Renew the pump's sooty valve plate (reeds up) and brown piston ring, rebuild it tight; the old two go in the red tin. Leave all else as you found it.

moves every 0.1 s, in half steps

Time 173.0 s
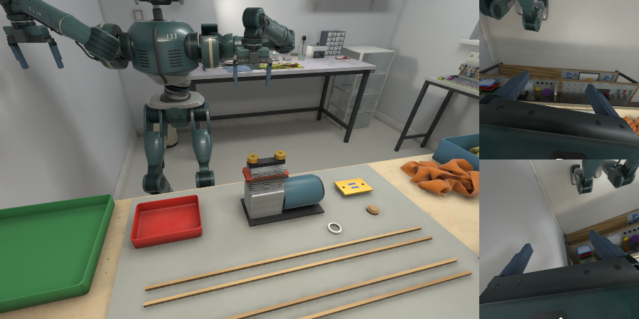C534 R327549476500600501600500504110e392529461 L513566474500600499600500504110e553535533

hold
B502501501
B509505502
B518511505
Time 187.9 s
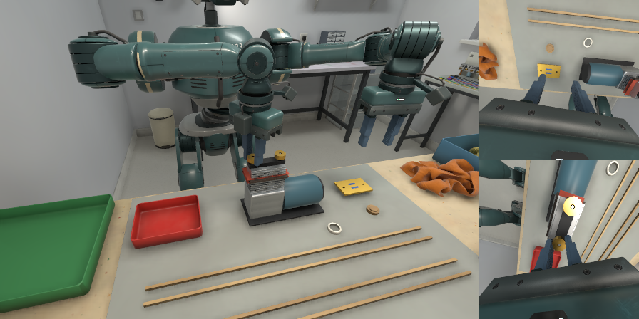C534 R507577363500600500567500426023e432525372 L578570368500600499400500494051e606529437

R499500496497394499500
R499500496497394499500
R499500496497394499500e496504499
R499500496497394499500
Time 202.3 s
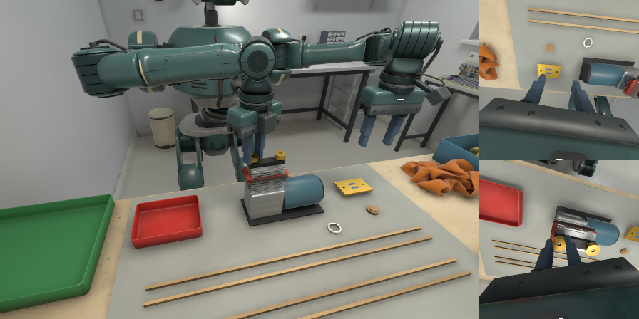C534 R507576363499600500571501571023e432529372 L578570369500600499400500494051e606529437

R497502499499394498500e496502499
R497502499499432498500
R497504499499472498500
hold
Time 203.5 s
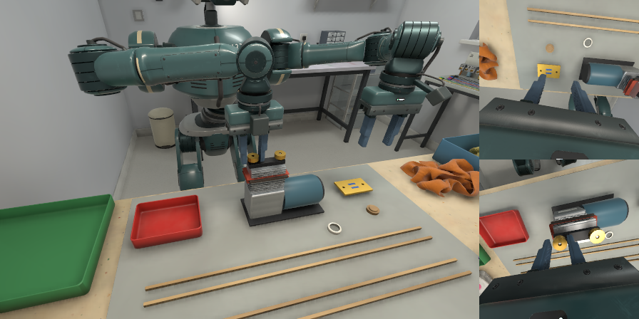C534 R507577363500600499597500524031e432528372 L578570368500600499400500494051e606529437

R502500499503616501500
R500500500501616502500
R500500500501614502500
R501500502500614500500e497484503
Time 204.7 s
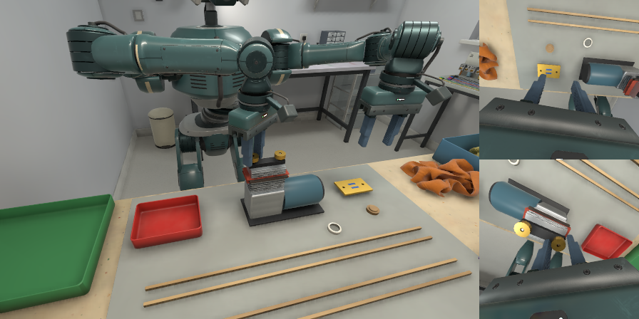C534 R507577363499600500429499430031e432521374 L578570368500600499400500494051e606529437

R500500500500616500500
R500500500503614501500e502480506
R503498501503614501500
R502500499503614501500
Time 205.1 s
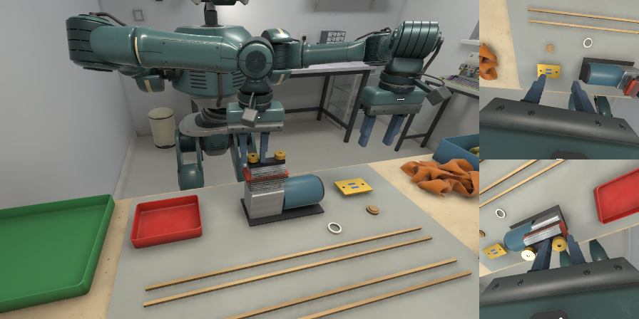C534 R507577363500600500400500495031e432517375 L578569368500600499400500494051e606529437

R500500500500614500500
R500500500500616500500
R500498500503616501500
R501500502503614501500
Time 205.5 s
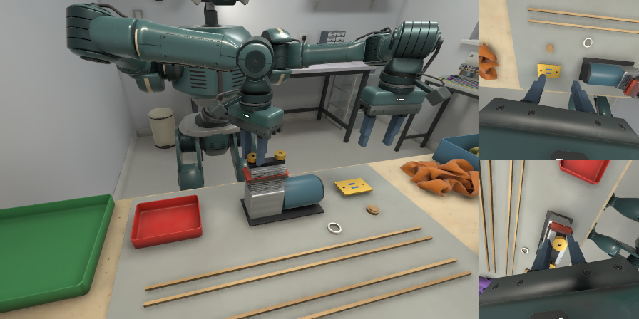C534 R507577363500600499430501571031e433513376 L578570368500600499400500494051e606529437

R500500500503606501500
R500500500500568500500
R500498500500528500500
hold
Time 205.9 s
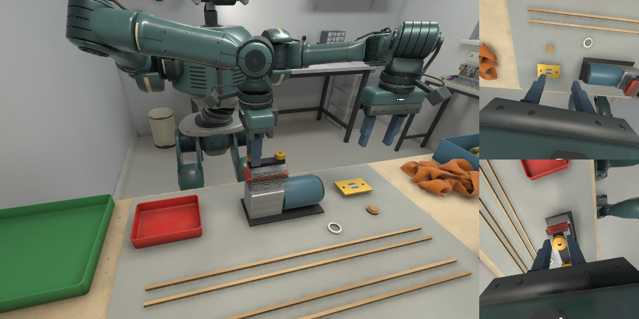C534 R507577363500600499484501599031e433510377 L578570368500600499400500494051e606529437

R500500500500500500483
hold
hold
hold
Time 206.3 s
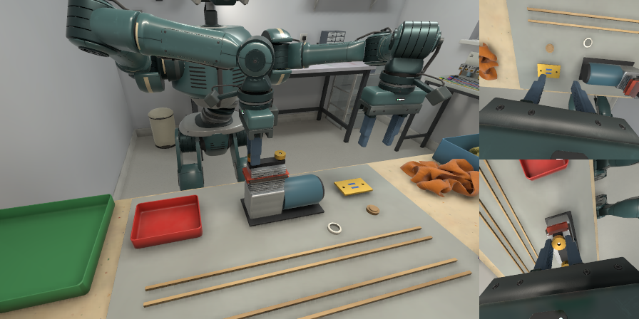C534 R507577363500600499484501599024e433510377 L578570368500600499400500494051e606529437

R499500498500492500500
R499500498500452500500
R499500498499410498500
R499500498497390499500
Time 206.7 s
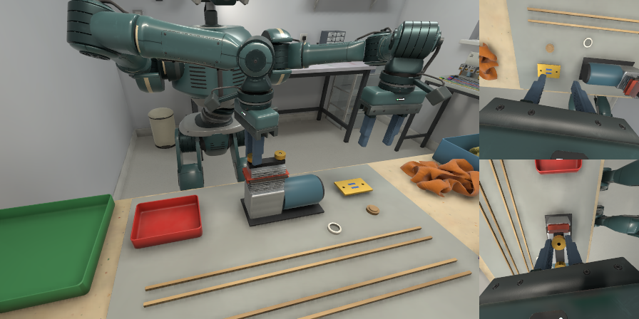C534 R507577363500600500453500588024e433512376 L578570368500600499400500494051e606529437

R499500498497386499500
R499500498497386499500e499512496
R501500496497386499500
R501500496497384499500
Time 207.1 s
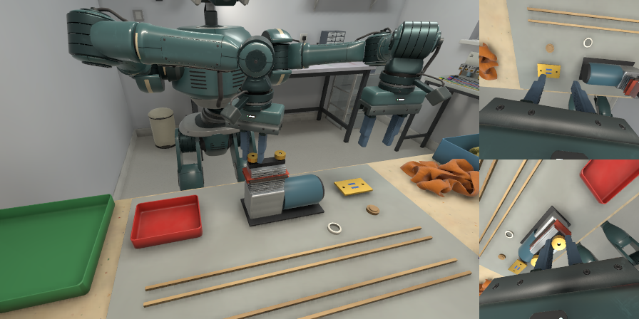C534 R507576363499600500406499535024e433516375 L578570369500600499400500494051e606529437

R501500496497384497500
R501500496497386497500
R500500500497386499500
R500500500499386496500
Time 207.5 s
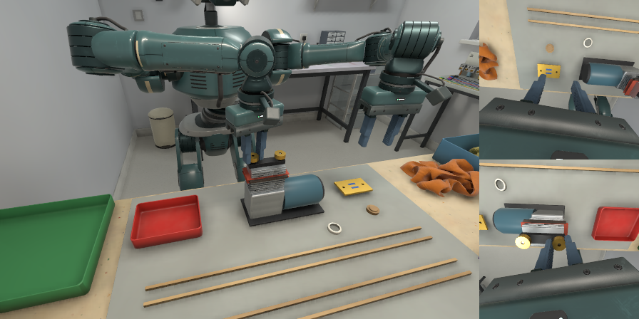C534 R507576363499600500416499445023e432520374 L578570368500600499400500494051e606529437

R499502498499384496500
R499502498499384498500
R499502498499384498500e495508498
R497502499499386498500
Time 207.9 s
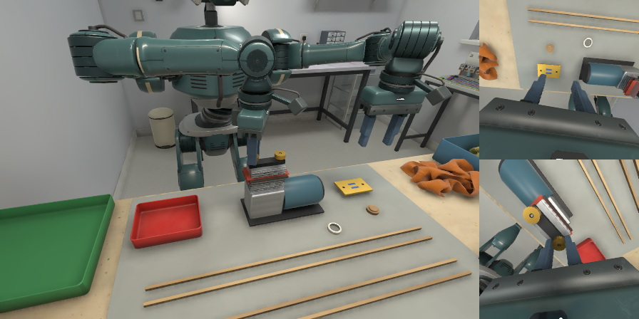C534 R507576363500600500485500401023e432523373 L578569368500600499400500494051e606529437

R497502499499386498500
R497502499499386498500
R497502497497384499500
R497502497497384499500
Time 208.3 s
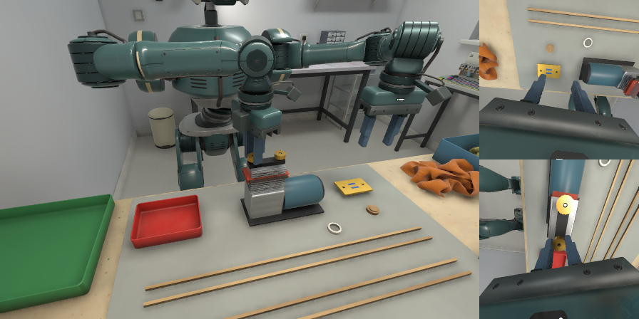C534 R507576363500600500563500423023e432525372 L578570368500600499400500494051e606529437

R499502496497386499500
R499502496497386499500
R499502496497386499500
R499502496497386499500
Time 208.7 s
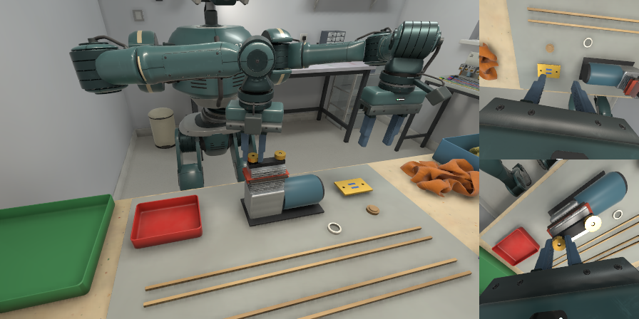C534 R507576363499600500599501484023e432528372 L578570369500600499400500494051e606529437

R499502496499384498500e496506499
R499502496499384496500
R499502496499386496500
R499504496499386498500
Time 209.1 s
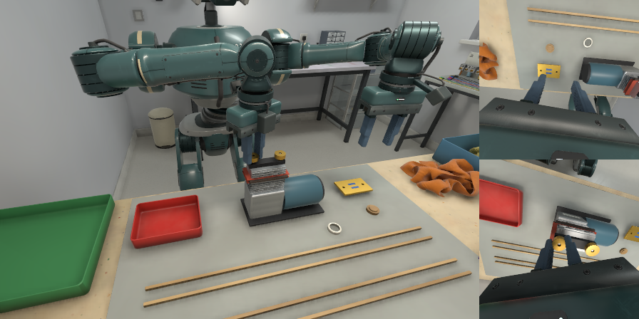C534 R507576363499600500571500571023e432529372 L578570369500600499400500494051e606529437

R499504496499392498500
R499504496499430498500
hold
hold
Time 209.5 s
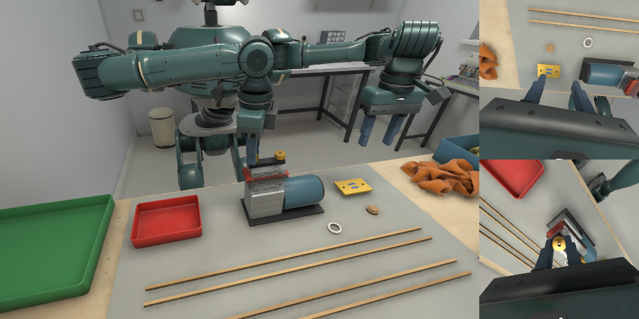C534 R507576363499600500526500596023e432530372 L578569369500600499400500494051e606529437

hold
R499504498500546500510
R499504498500592500508
R500502500500614500500
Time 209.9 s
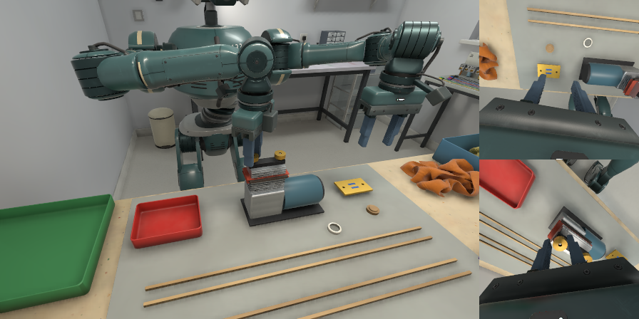C534 R507577363499600500555501583031e432530372 L578570368500600499400500494051e606529437

R501498502500614500500e496488501
R502498499502614499500
R502500499502614499500
R500500500503614501500
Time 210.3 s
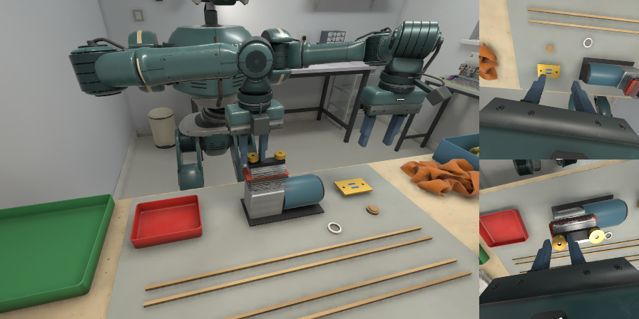C534 R507576363500600500599500515031e432528372 L578570368500600499400500494051e606529437

R500500500501612502500
R500500500501612502500
R500500500500614500500e499484503
R500500500500614500500
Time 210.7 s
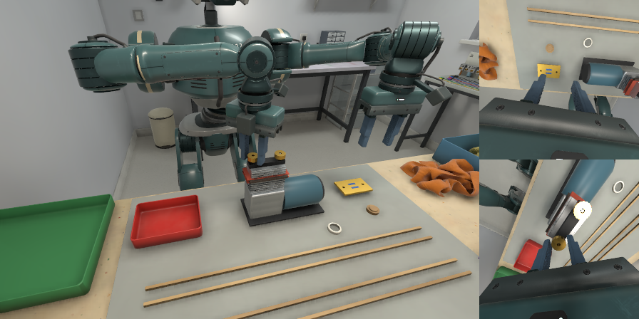C534 R507577363500600499579500438031e432526372 L578570368500600499400500494051e606529437

R500498500502614499500
R500500500503614501500
R500500500503614501500
R501500502501614502500
